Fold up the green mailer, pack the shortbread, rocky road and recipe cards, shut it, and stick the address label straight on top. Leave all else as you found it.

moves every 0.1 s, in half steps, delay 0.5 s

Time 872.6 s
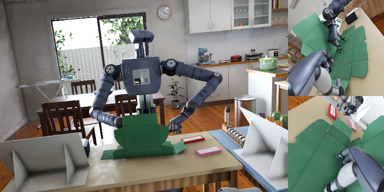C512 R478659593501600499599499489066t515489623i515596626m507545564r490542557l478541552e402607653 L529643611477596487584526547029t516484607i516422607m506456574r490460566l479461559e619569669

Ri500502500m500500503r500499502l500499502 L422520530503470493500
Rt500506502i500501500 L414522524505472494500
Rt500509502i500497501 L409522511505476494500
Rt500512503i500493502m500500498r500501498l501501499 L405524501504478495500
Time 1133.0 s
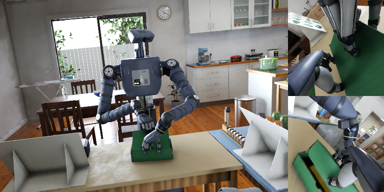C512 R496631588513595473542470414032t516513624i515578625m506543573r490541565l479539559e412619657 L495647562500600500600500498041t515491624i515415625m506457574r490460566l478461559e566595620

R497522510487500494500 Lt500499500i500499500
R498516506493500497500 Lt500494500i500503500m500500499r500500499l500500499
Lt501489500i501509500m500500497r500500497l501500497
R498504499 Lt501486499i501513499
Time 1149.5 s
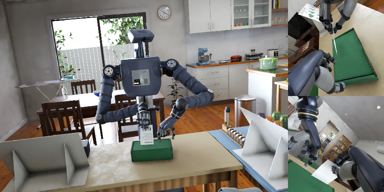C512 R490617585498571429505429429000t515544623i520554625m504554625r488552620l472552609e412618654 L518634574500600500597500524041t515492624i515415625m506457574r490460566l479461560e594591636

hold
R499506502 L500500500
R499518502
R502528501
R502530504
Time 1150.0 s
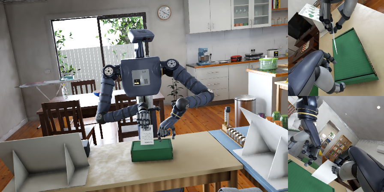C512 R490617585498571429505429429000t515544623i520554625m504554625r488552620l472552609e412618654 L518634574500600500597500524041t515492624i515415625m506457574r490460566l479461560e594591636

R501530506
R501530508i500489495
R501528511t500514494
R500526513e497500507
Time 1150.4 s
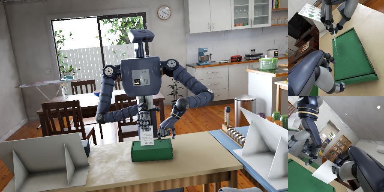C512 R490620585498571429505429429000t515544623i520554625m504554625r488552620l472552609e412618655 L518634574500600500597500524041t515492624i515415625m506457574r490460566l479461560e594591636

R499526514e495500506
R498526512
R500528513
R500528510
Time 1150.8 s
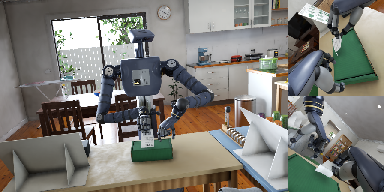C512 R491627586498570429505429430000t515543623i521553625m504554624r488552620l472552609e411619658 L518634574500600500597500524041t515492624i515415625m506457574r490460566l479461560e594591636

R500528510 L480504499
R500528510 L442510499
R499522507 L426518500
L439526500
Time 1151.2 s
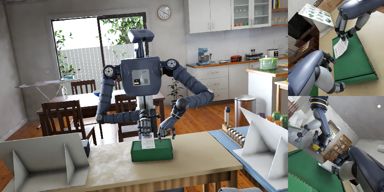C512 R490632589498571429505429430000t515543623i521553624m504554624r488552620l472552609e411619660 L518634574500600500597500524041t515492624i515415625m506457574r490460566l479461560e594591636

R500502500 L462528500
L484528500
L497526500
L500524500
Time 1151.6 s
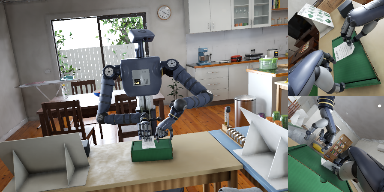C512 R491638591498570429505429430000t515543623i521553624m504554624r488552620l472552609e411620662 L512635574500600500597500524041t515492624i515415625m506457574r490460566l479461560e590593634

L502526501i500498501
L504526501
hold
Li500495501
